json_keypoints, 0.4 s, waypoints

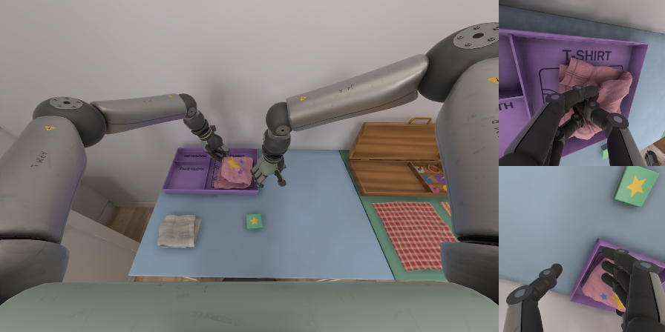R 507 -74 905, 15 0 -99, -40 91 -5, 61, tips 0 -40 145, 23 38 146, 0 39 147, -23 38 146. L 654 121 852, 0 -37 -93, -7 -93 37, 0, tips 0 -1 141, 23 13 140, 0 -10 150, -23 12 141. Base. Head 0 52. Camera 132 1 1452, 62 0 -79, 0 -100 0
{"right": {"points": [489.7, -74.7, 1023.6, 523.3, -111.1, 907.1, 490.9, -37.2, 902.7], "thumb": [0.0, -39.9, 144.9], "index": [23.0, 37.9, 146.4], "middle": [0.0, 38.5, 146.7], "ring": [-23.0, 38.2, 146.3]}, "left": {"points": [653.8, 165.3, 963.8, 653.5, 111.8, 855.9, 654.9, 130.4, 848.5], "thumb": [0.0, -1.0, 141.3], "index": [23.0, 12.6, 139.8], "middle": [0.0, -10.1, 149.7], "ring": [-23.0, 12.0, 140.6]}, "base": [0.0, 0.0, 0.000], "head": [-0.001, 0.901]}

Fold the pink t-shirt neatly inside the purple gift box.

{"right": {"points": [489.8, -75.7, 1023.4, 523.4, -112.2, 906.9, 491.0, -38.3, 902.5], "thumb": [0.0, -39.5, 144.9], "index": [23.0, 38.0, 146.3], "middle": [0.0, 38.1, 146.6], "ring": [-23.0, 38.5, 146.3]}, "left": {"points": [652.1, 184.5, 961.4, 650.9, 126.8, 855.7, 651.3, 145.0, 847.6], "thumb": [0.0, -15.7, 131.7], "index": [23.0, 12.4, 140.0], "middle": [0.0, 13.4, 138.7], "ring": [-23.0, 12.4, 140.3]}, "base": [-0.2, -0.7, 0.000], "head": [-0.015, 0.900]}
